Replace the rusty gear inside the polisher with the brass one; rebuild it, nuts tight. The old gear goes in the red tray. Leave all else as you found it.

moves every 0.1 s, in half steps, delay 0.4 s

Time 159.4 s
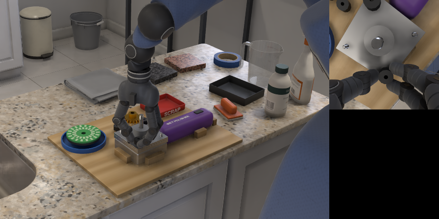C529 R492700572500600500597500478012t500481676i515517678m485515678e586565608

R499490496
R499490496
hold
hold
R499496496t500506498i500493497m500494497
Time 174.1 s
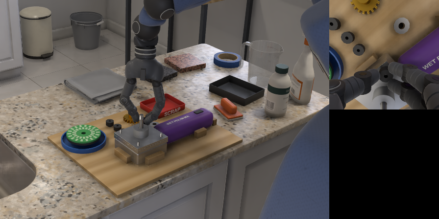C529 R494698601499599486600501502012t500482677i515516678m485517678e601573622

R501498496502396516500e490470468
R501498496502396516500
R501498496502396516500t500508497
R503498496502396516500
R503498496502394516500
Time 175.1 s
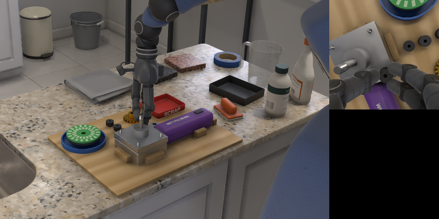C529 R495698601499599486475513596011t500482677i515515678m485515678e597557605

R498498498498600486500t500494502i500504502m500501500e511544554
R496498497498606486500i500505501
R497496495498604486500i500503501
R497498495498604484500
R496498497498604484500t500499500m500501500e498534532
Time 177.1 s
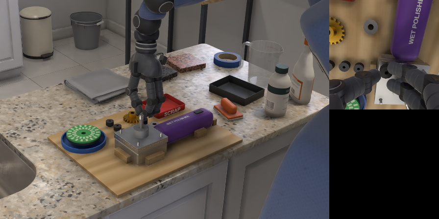C529 R494695603499599486562490422009t500483676i515515678m485515678e603583630

R503496496498600486500
R503498494498600486500e498526514
R501500494500600484500
R501496494500600484500
R501498494498600486500e498526514
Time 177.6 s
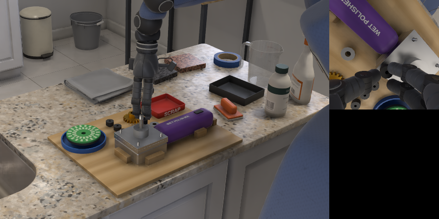C529 R495695603499599486484486402009t500483676i515515678m485515678e603590634

R503498496498600486500
R501498496498600486500
R499498494498598486500e496526512
R499498494500598486500
R499496494500598486500
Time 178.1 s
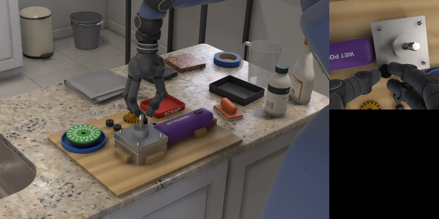C529 R495695602499599486408494461009t500483676i515515678m485515678e603596638

R501498494498596486500e495524509
R499498496498586488500e498504502
R498496498499554492500
R499496496501520496500
hold
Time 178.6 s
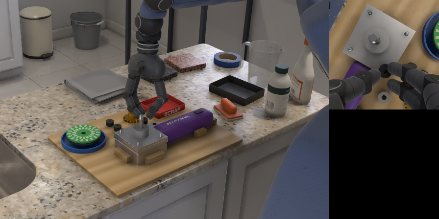C529 R495695602499599486412506547009t500483676i515515678m485515678e602602640

hold
R501510496e504504503
R501522494502494502500e503510505
R501518496501462506500e504496499
R500506498501428510500e505484495
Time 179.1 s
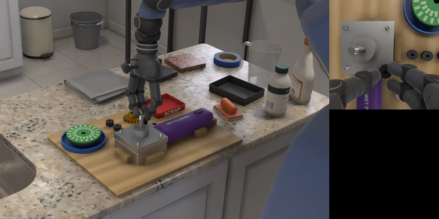C529 R495695601499599486439511578009t500483676i515515678m485515678e601602640

R502504498502406514500
R502504500502400514500e505484495
R502504500502400514500t500500501
R500504500502400514500i500499500e501482490
R500506500502400514500
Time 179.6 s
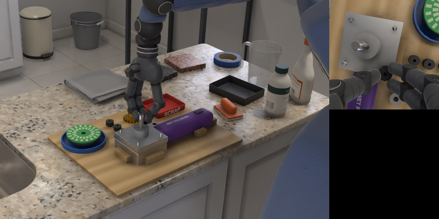C529 R495697601499599486421508560010t500483676i515516678m485515678e602600639

R498504500502398514500t500499501m500499500e501480490
R498506500502398514500
R496504499502398516500t500498501i500497499e500478488
R496504497502398516500t500499501m500498500
R498502498502402514500
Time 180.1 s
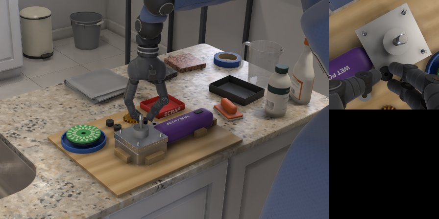C529 R495697602499599486403496476010t500484676i515517678m485516678e603594637

R498502498502406514500i500496499
R498502498502408512500t500502500
R498502498502406514500
R498502498502402514500
R498500498504398515500t500503499
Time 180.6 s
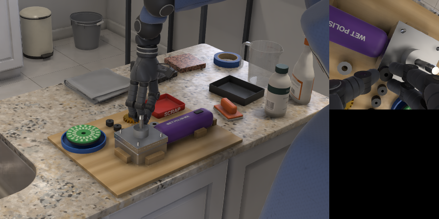C529 R495698602499599486460486410013t500481677i515517678m485516678e603588633

R499502496504396517500i500495500m500498499e495474481
R499502496502394516500
R499500496502394516500t500503498
R499500496502396516500t500504498i500495499e495474477
R499500496504396517500
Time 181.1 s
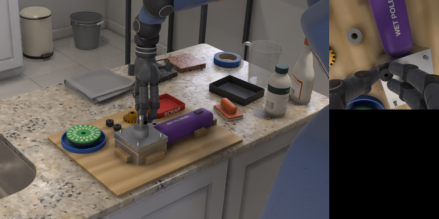C529 R494698602499599486543488411012t500481678i515517678m485516679e602583630

R499500496504394517500t500505498
R499498496502392516500i500495498m500498499e493470475
R501500496502394516500
R501500496502394516500t500505498i500495498
R501500496502394516500i500495498e492472471
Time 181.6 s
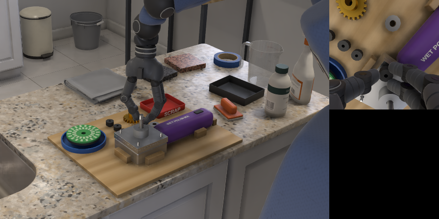C529 R494698602499599486598499482012t500482677i515516679m485516678e601575624

R501500496502394516500
R501500494504394517500t500506498
R501500496504394517500
R503500496502394516500e488472466
R503500496502394514500m500499501
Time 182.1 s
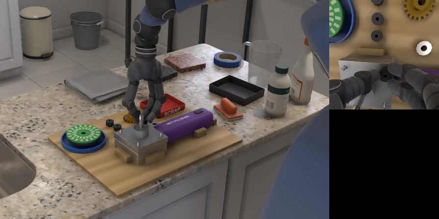C529 R494698601499599486578510562011t500482677i515515678m485515678e600567616

R503500496502394514500t500507498
R502498498502398514500t500507497
R502488500501432510500
R500476500499476504500t500507497i500496498
R498478500499532496500t500506498e516518528
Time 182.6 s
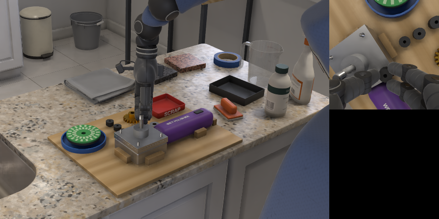C529 R495698601499599486484513598011t500482677i515515678m485515677e598558606

R498490498499576490500t500499501i500502501m500500499e517538551
R498498500498600486500t500496502i500503502m500501500e511542552
R498498498498604486500t500495502i500504502
R497496495498604484500
R499498496498604484500
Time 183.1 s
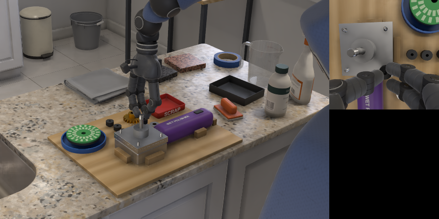C529 R495695601499599486442511581003t500488674i515512677m485515678e599555603

R496498497500604484500
R498500498500606484500e500534530
R498498500498606486500
R498498500498604486500
R500498500498604484500e498532528
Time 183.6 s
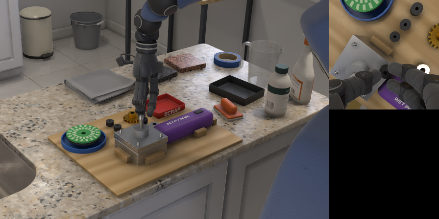C529 R494694602499599486536514592009t500484676i515515678m485515678e601564614

R500498498498604484500
R498498498498602486500
R500500500498604486500e498536526
R502498500498604484500
R502498500498604484500
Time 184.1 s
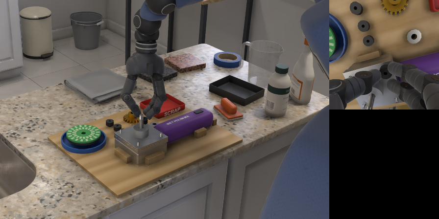C529 R494695602499599486597505523009t500484676i515515678m485515678e602573622

R500498498500604484500e499532522
R500498498500604484500
R503498496498600486500e500528518
R503498496498600486500
R502498498498600486500
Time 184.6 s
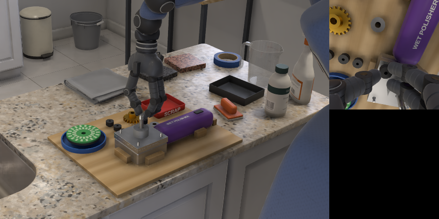C529 R494695603499599486576492435009t500484676i515515678m485515678e603581629

R502498498498600486500e498530516
R503498496498600486500
R503496494498598486500
R503498494498600484500e496526514
R503498496498600484500
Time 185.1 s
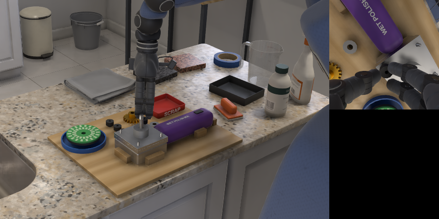C529 R495695603498599486493486401009t500484676i515515678m485515678e604588634

R501498494498600486500
R501498494498600486500e498526514
R501498494498600486500
R499496494500598486500e495520509
R499500494498598486500
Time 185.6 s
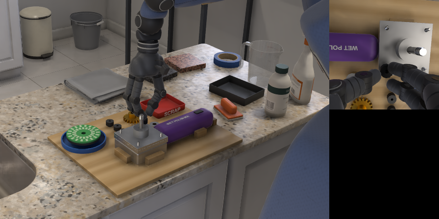C529 R495695603499599486422490438009t500484676i515515678m485515678e603595637

R499496494498598486500e495520507
R501498496498596486500
R499496496500586488500e498506502
R499498496499556492500
Re498496498
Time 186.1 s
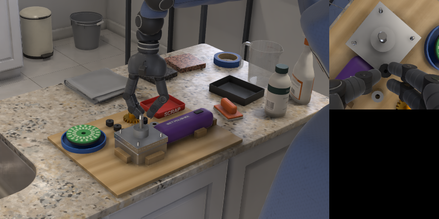C529 R495694602498599486402501522009t500484676i515515678m485515678e603601640

hold
hold
R499512496e498502500
R499524494502494500500
R501518494501462504500e498494498
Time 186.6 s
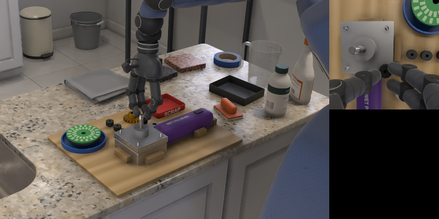C529 R495694601499599486439510579009t500484676i515515678m485515678e602602640

R503506496501426510500e503484494
R502506498502406514500t500499501
R502506500502400514500i500499499e505484493
R500506500502400514500t500498502i500498499
R500506502502398514500e503482490
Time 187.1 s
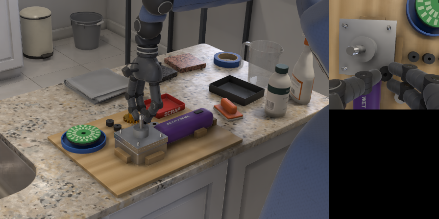C529 R495697601499599486431509572009t500484676i515516679m485515678e602600639

R500506500502398514500t500497502i500497499
R498506500502398514500e501482490
R498506500502398516500
R498506500502398516500t500496502i500497499m500499499e501480490
R498506498502400514500
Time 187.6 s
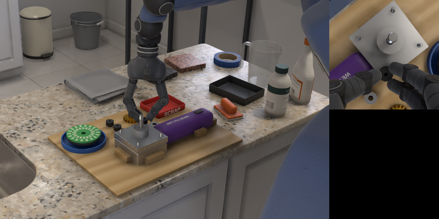C529 R495697602499599486400498493010t500484676i515517678m485516678e603594637

R498502498502402514500e496476485
R498502498502406514500t500501500e499492494
R498502498502408514500
R498502500502406514500t500503499i500497500
R498502500504402515500m500500501
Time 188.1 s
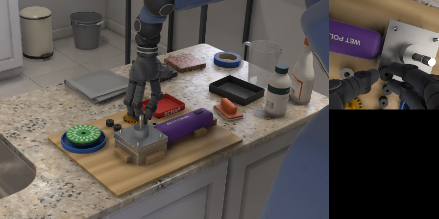C529 R495697602499599486444488418013t500480678i515516678m485515678e603588633

R498502498504398515500t500503499e495474481
R499502496504396515500t500503499i500496500
R497500495502396514500t500504498
R499502496502394516500i500495499e497474479
R499502496502394516500t500505498
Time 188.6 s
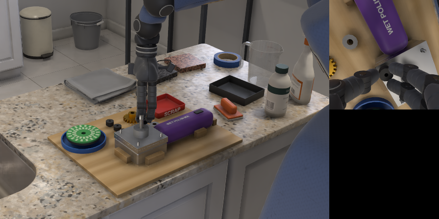C529 R494697602499599486526487404013t500481678i515517678m485516678e602584630

R499502496502394516500
R499502496502394516500t500505498i500495499e495472475
R501502496502394516500
R501502494504394517500t500505498
R501502494502396516500t500505498e495472475
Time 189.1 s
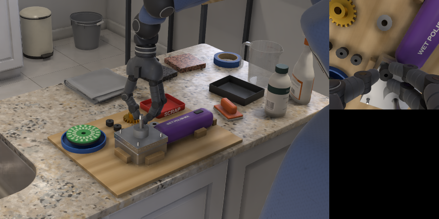C529 R494697602499599486593496465012t500481677i515516678m485515678e601575624

R501502494502394516500t500505498m500501500
R501504494502394516500
R501504494502394516500e492474471
R503502496502394516500
R503502496502394516500
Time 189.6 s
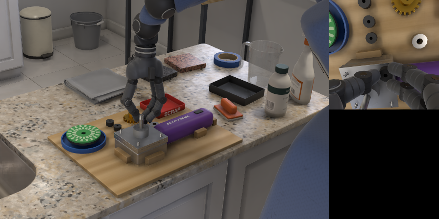C529 R494697601499599486588507547010t500482677i515515678m485515678e600567616

R503504496500394514500i500497500m500501501
R503504496500394514500t500504499e485476464
R503502496502398514500
R502492498501432510500i500498499
R502480500499476504500i500498499m500501502
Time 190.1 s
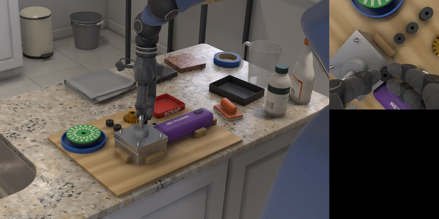C529 R495697601499599487512513598009t500483676i515515678m485515677e598558607

R500482500499532496500e523536554
R498488498499576490500t500498501i500501500m500499500e529574599
R500498500498600486500t500497501i500502500m500499499e520574592
R498498500498606484500t500496501
R495496493500606484500i500502500
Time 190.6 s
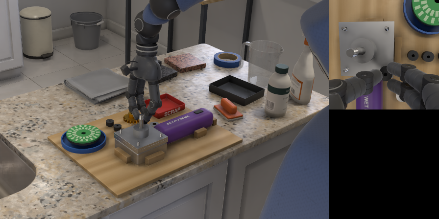C529 R495695601499599486440511579006t500486675i515513678m485516678e597553599

R495496493500606484500
R498498498498606486500
R500500500498606486500e502536531
R500500500498604484500
R498498500498604484500
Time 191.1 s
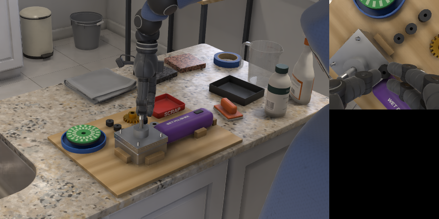C529 R495694602499599486510514599009t500484676i515515678m485515678e602566617

R498498500498606484500e498534526
R498498500500604486500
R500498498500602486500
R500498498498600486500e499534522
R500498500498596486500
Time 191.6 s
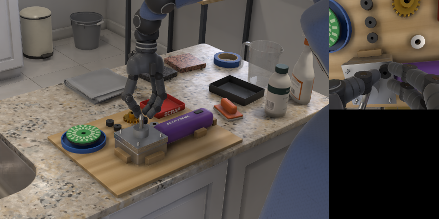C529 R494694602499599486587508549010t500483676i515516678m485515678e602575624

R502498500498592486500e496520512
R502498498500592486500e499512508
R502498498500596486500
R503500496498598486500e500526516
R502500498498600486500
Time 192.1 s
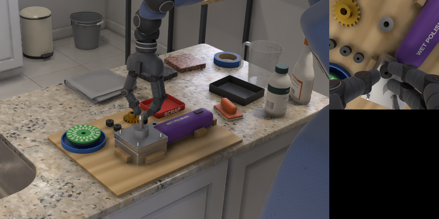C529 R494694603499599486587495452010t500483676i515516678m485515678e603583630

R502498498498600486500
R503498496500580488500
R501498496499540494500
hold
R498498498500500500500
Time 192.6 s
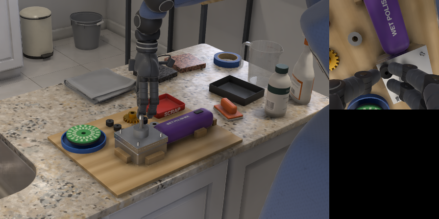C529 R495694603499599486519487403010t500483676i515516678m485515678e603588633

R500498498
R501504496e496500499
R501518494
R499522494502478502500
R499512496501440508500
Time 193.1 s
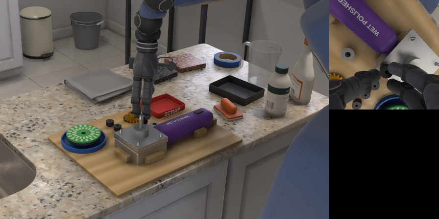C529 R495694603499599486482486403010t500483676i515516678m485515678e603591635

R497506495502410512500e496482487
R497506495502400514500t500501500i500500501
R499504496502398514500e496474483
R499504496502398514500t500503499m500499500
R499496496502420512500t500506498i500497499m500496499
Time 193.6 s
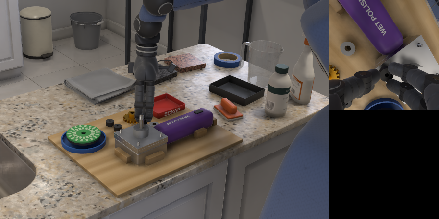C529 R495697602499599486501486401010t500482676i515516677m485515678e602591635

R500484500501458506500t500509496i500495498m500495498
R500480500t500507498i500496499m500496499
R500484498502498502500t500503499i500498500
R500492498t500494503i500503502m500502501
hold
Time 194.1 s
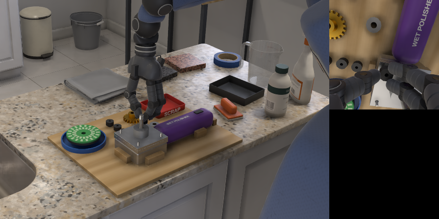C529 R494697602500599486576491436009t500483676i515516678m485514678e602584630

hold
R499498492506500499500t500491500i500508500m500509500
R498498488514500498500t500492500m500508500
R498498486520500499500
R499502490518500498500
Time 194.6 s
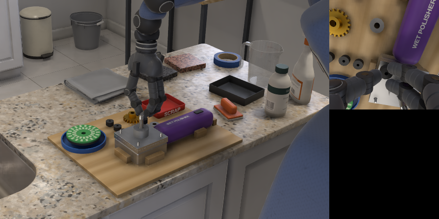C529 R494694603499599487580493440006t500485676i515514678m485513678e603582629

R501510494512500498500e480490485
R500516498e486502496
R500518498e493510505
R501516496e495512507
R499508496
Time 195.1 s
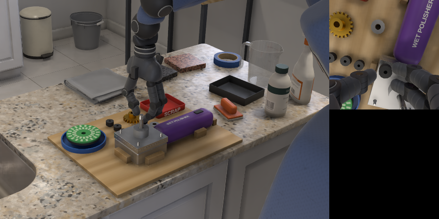C529 R494695601500600499580499440023t500476677i515522678m485522678e599578625

hold
hold
hold
R500498498500498502500t500504500i500496500m500496500
R500498498500496502500t500505500i500495500m500495500
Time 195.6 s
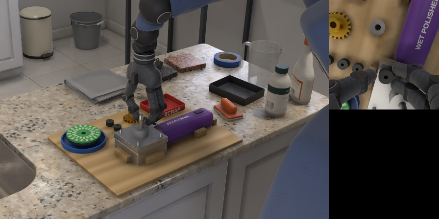C529 R494699601500600500580500439024t500476677i515522678m485522678e596579625

R502498498500496500500t500505500m500495500
R501498496500496500500t500505500i500495500m500495500
R499498496500496500500t500501500i500495500m500495500
R499498496500488500500i500500499m500495500
R501498496502458500500t500504498i500498499m500498499
R499498496502424500500t500509497i500495498m500496498e496482483
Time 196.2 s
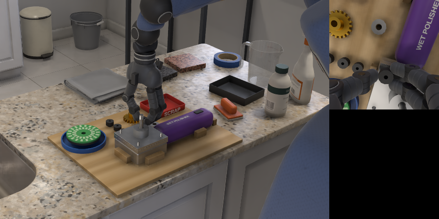C529 R494699601500600500581500441016t500480677i515519678m485518678e597579625

R499498494500404500500t500512496i500492498m500494497
R499498494500400500500t500510496
R501498494500400500500i500491497m500492497e497476479
R501498494502402502500
R501498494502402502500
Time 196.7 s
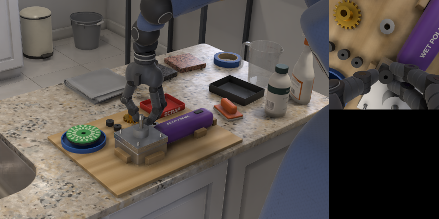C529 R494699601500600500595500468013t500481677i515518678m485516678e597577623

R501496494500408500500e497476479
R501494496500440500500
R499490496
hold
hold
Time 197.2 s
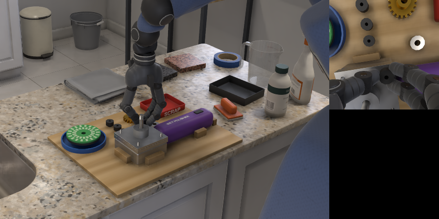C529 R494699600500600500584500554011t500483676i515517678m485516678e596570617

hold
R498476498t500506498i500494498m500495498
R498454498t500507498i500493498m500494498
R498436498t500508497i500492497m500493497
R496436501500502500500t500507498i500494498m500495498
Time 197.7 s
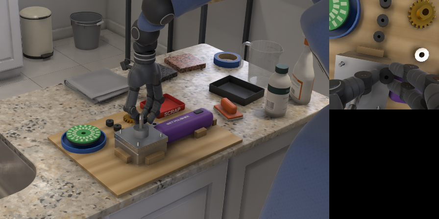C529 R494699600500600500567500574011t500483676i515517678m485516678e596567615

R475452521500504500500e488486482
R450480540500506500500e461504487
R432514551500508498500
R428538557500508498500
R429546559502506500500
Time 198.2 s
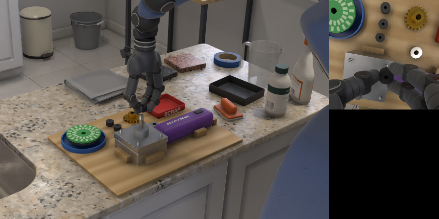C529 R494689600500600500568500574012t500482676i515517678m485516678e599562612

R434544558502506502500t500509497i500493498m500494498e436568528
R436542552502506502500t500510496i500492497m500493497e438572528
R443542549502508502500
R450542540502506500500
R461544531502504500500e456556514
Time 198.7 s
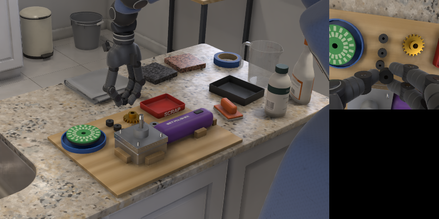C529 R477691614501600499572500569012t500482677i515517678m485516678e584568610

R476546517502504502500e472562528
R491548509502504502500e486554528
R500542502e487538518
R499532496e488528511
R499522494
